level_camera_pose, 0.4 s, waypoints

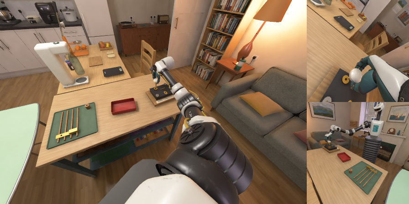R 42 508 714, 0 100 0, -43 0 90, 38, tips 15 19 124, 24 73 125, 6 72 125, -10 42 56, -22 41 51. Base. Head -48 46. Camera 1431, 2 74 67, 100 -3 0
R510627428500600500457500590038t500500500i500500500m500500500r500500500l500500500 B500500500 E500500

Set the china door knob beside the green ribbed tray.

R510626428500600500457500590023t503527493i498485497m500487496r500501499l501500500
